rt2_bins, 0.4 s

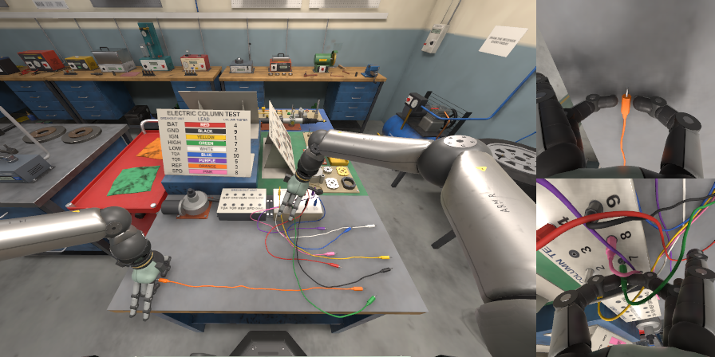R 613 -86 93, 2 26 -97, -96 26 5, 6, tips 0 -15 129, 23 86 142, 0 8 132, -23 79 144. L 334 370 2, -10 1 -100, 98 -16 -10, 18, tips 0 18 129, 23 -101 131, 0 -17 130, -23 -102 129. Base. Head 0 44. Camera 138 1 688, 72 0 -70, 0 -100 0

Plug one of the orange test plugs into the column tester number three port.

0 127 128 120 128 128 128 255 128 128 128 128 128 128 128 128 128 128 128 128 128 128 127 128 128 128 219 128 128 128 128 128 128 128 128 128 128 128 128 128 128 128 128 128
